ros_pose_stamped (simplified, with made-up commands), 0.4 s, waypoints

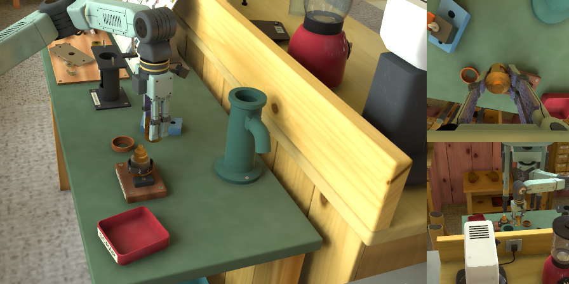R 682 -98 100, 0 0 -100, 33 -95 0, 38. Camera 495 -1085 718, 27 79 -54, 96 -27 8
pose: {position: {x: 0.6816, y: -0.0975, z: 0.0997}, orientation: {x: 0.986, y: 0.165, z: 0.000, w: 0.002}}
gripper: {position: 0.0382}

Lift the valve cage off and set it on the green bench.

pose: {position: {x: 0.7022, y: -0.0600, z: 0.0473}, orientation: {x: 0.999, y: 0.050, z: -0.001, w: 0.001}}
gripper: {position: 0.0284}
